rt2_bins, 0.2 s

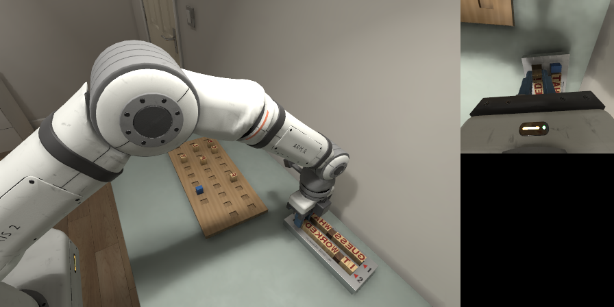R 710 -66 884, 1 0 -100, 100 9 1, 19. Base. Camera 360 -267 1417, 39 65 -65, 87 -50 1

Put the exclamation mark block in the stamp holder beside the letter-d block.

0 127 128 128 128 128 128 177 128 128 128
